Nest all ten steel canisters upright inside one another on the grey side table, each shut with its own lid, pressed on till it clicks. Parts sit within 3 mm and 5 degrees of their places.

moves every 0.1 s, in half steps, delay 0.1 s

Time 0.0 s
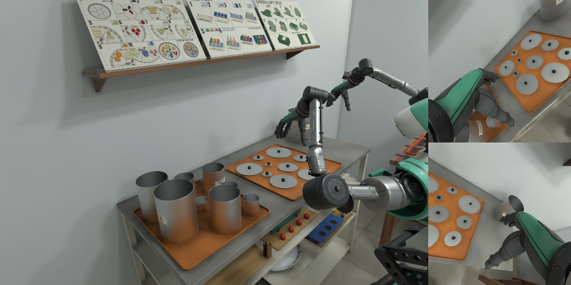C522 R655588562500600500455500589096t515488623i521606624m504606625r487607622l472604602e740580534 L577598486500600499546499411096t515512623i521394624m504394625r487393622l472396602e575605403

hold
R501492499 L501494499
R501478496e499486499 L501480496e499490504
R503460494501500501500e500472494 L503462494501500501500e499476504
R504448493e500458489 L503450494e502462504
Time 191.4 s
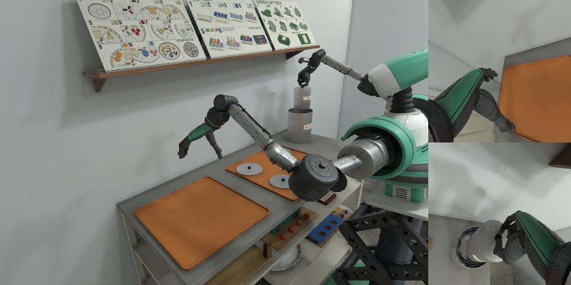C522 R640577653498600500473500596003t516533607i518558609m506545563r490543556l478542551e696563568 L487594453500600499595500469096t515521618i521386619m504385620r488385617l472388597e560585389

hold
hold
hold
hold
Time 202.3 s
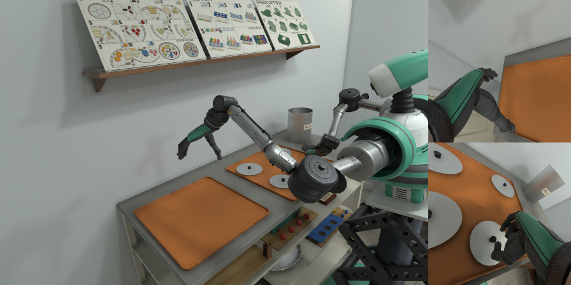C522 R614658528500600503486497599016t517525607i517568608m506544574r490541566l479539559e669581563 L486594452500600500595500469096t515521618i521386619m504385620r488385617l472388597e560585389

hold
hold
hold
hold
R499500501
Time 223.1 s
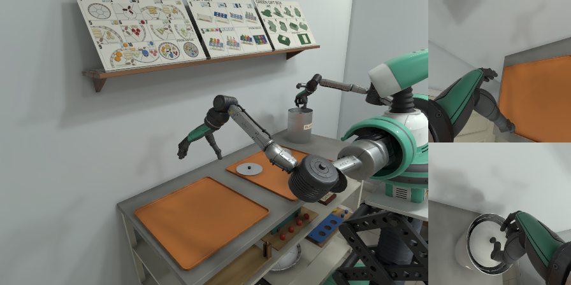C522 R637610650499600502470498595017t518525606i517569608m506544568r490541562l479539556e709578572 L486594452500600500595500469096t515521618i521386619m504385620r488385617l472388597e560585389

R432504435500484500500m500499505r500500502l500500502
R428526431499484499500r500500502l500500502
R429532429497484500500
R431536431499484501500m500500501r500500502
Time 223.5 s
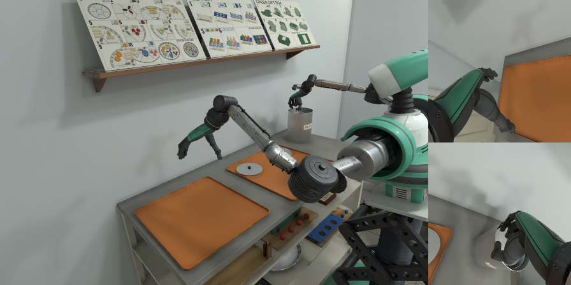C522 R623612636500600502459498591015t517526606i517568608m506543574r490541565l479539559e707576572 L486594452500600500595500469096t515521618i521386619m504385620r488385617l472388597e560585389

R431536431500484500500r500499501
R431536431500482500500
R429534429500482500500
R429536429500484500500
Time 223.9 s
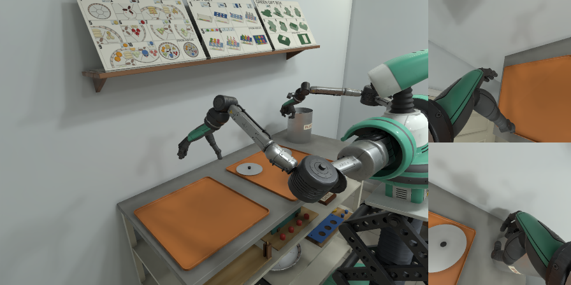C522 R607620621499600502448498585015t517526606i517568608m506543574r490540566l479539559e702579573 L486594452500600500595500469096t515521618i521386619m504385620r488385617l472388597e560585389

R431534431499484501500
R431534431499484501500
R431534431501482501500
R431536431501482501500
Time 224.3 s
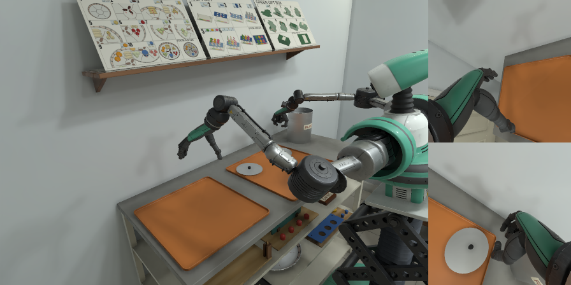C522 R592627606499600502438498578015t517526606i517568608m506543574r490540566l479539559e693581572 L486594452500600500595500469096t515521618i521386619m504385620r488385617l472388597e560585389

R431536431500484500500
R431534431500484500500
R431536431500484500500
R431536431499484501500
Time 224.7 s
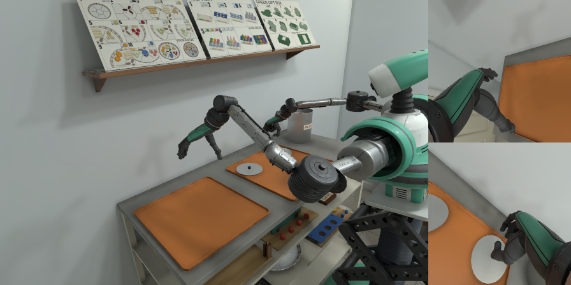C522 R576635590499600502428498569015t517526606i517568608m506543574r490540566l479539559e682584569 L486594452500600500595500469096t515521618i521386619m504385620r488385617l472388597e560585389

R431534431500484503500
R431534431501482501500
R431534431501482501500
R431536431499484501500
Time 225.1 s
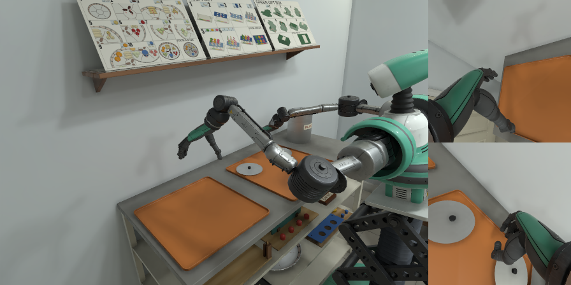C522 R561643575499600501420498559015t517526606i517568608m506543574r490540566l479539559e668588563 L486594452500600500595500469096t515521618i521386619m504385620r488385617l472388597e560585389

R431536431500484500500
R432540432501484501500
R437544436500484503500
R454548452500488503500
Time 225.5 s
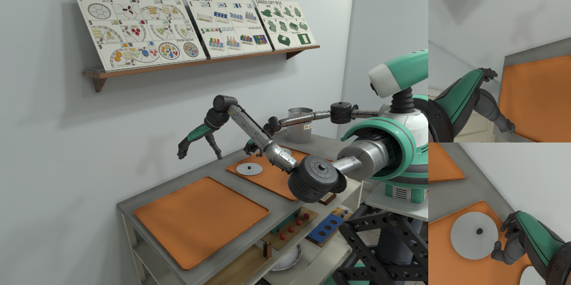C522 R546652560498600501413498549015t517526606i517568608m506543574r490540566l479539559e654593552 L486594452500600500595500469096t515521618i521386619m504385620r488385617l472388597e560585389

R473544473501492501500
R490528490
hold
hold
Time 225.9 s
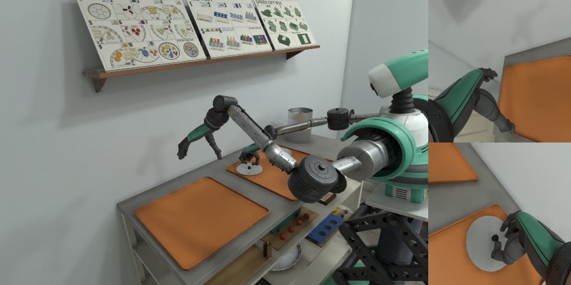C522 R540659554498600501410498544015t517526606i517568608m506543574r490540566l479539559e648598543 L486594452500600500595500469096t515521618i521386619m504385620r488385617l472388597e560585389

R500498500
R500500500t500503500i500497500
R497514500t500505500i500495500
R497528500
R499526499i500495500
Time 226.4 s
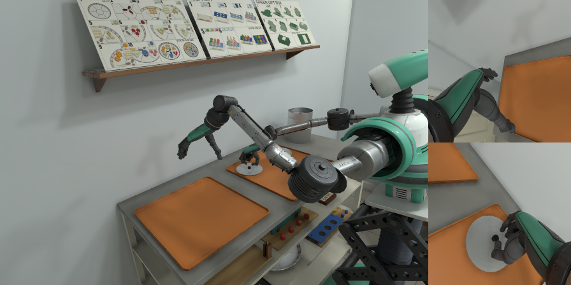C522 R540661555498600501410497544011t517528606i517566608m506543574r490540566l479539559e647599543 L486594452500600500595500469096t515521618i521386619m504385620r488385617l472388597e560585389

R501516501i501495500
Rt500501500i501495500
Rt500497500i501495500
R500500500t500500499i500498499
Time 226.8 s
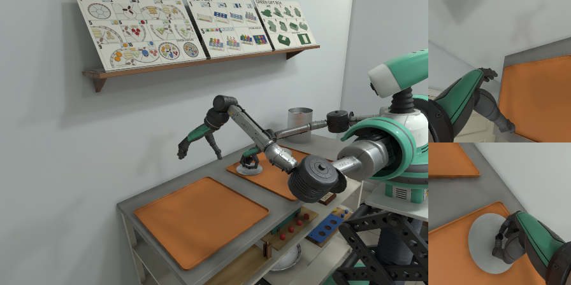C522 R540664555498600501410497544006t517531606i518560608m506543574r490540566l479539559e647601541 L486594452500600500595500469096t515521618i521386619m504385620r488385617l472388597e560585389

Rt501504498i501496497m500500497r500501498l500500498
Rt501508497i501495496r500500497l501500497
Rm500500497
Rt500507498i501493497m500500497r500500497l501501497
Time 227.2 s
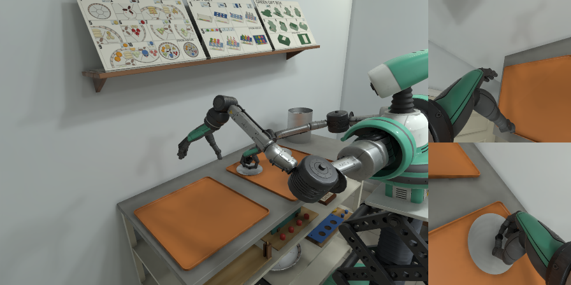C522 R540665555498600501410497544004t518532605i519559607m506544572r490540564l479539558e647601541 L486594452500600500595500469096t515521618i521386619m504385620r488385617l472388597e560585389

Rm500500497r500500497
R500494500m500500497l500500498
R501470501500502500500m500500497r500500497l500500498
R506440505500506500500
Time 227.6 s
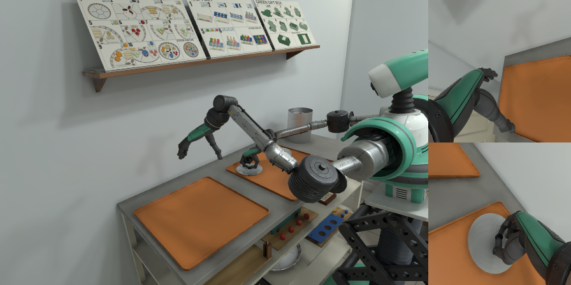C522 R540664554498600501410497544003t518533606i519559608m507544569r490540561l479540555e647600542 L486594452500600500595500469096t515521618i521386619m504385620r488385617l472388597e560585389

R518418516500510500500t501507496i501491496m500500497r500501497l500501498
R531408529500514500500
R547416543500516500500m500500497l500501498
R557430556499516499500m500501498r499501499
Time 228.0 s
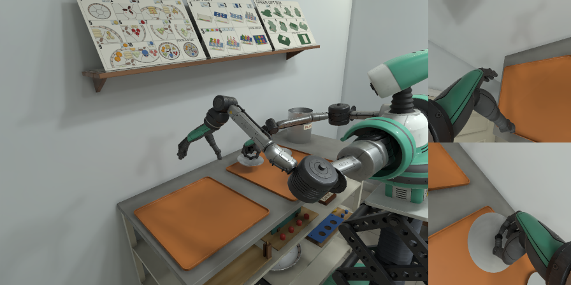C522 R543648558497600502414497551003t518533606i518559608m507544565r490541558l479540552e651592548 L486594452500600500595500469096t515521618i521386619m504385620r488385617l472388597e560585389

R565446565499516499500
R571454571499516499500
R574460571499516499500m500501499r500501499l500501500
R574462571499516499500
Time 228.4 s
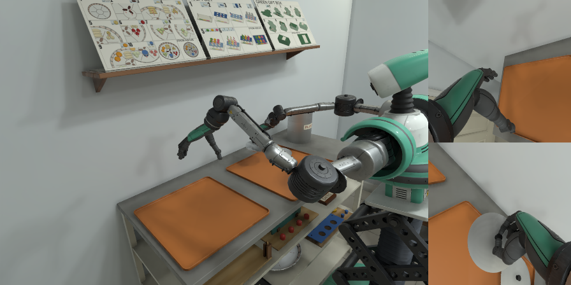C522 R557636572497600502421497561004t518533607i518559608m507545563r490542557l478541551e663585560 L486594452500600500595500469096t515521618i521386619m504385620r488385617l472388597e560585389

R572464572500516500500
R574464574500514500500
R574464574500514497500
R572464572500516497500
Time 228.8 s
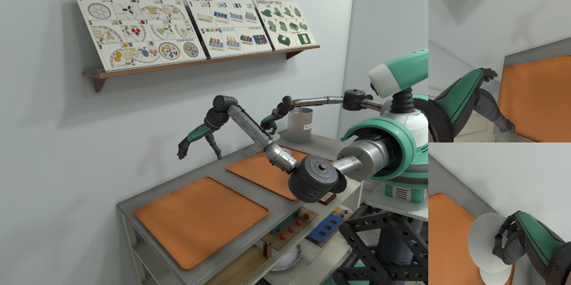C522 R573628587497600502428496570004t518533607i518559608m507545562r490542556l478542551e678581567 L486594452500600500595500469096t515521618i521386619m504385620r488385617l472388597e560585389

R572464569500516500500
R572462569500516500500
R572464572499516499500
R572462572499516499500
